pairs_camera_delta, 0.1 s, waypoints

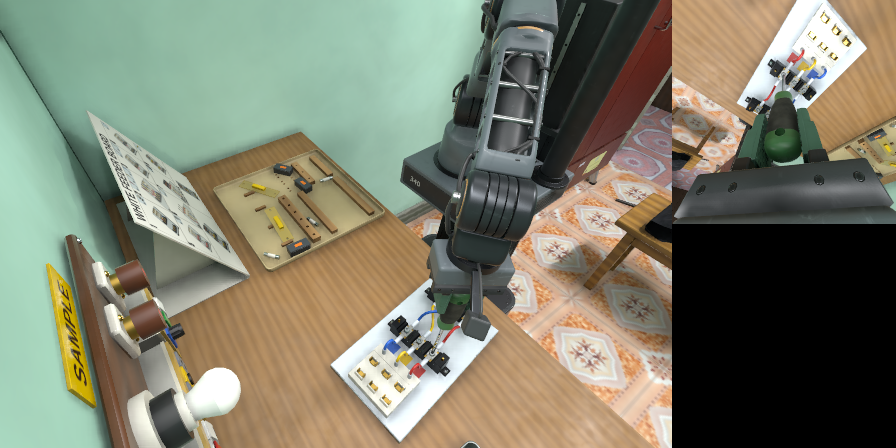R 176 112 554, -1 71 71, -100 -2 1, 31. Base. Camera 1484, 0 -70 -72

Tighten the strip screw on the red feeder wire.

position x=+2 y=+2 z=+0 rotation rx=-0.4 ry=+20.7 rz=+21.0 grip=-9 | base forward=+0 left=+0 turn_left=+0.0
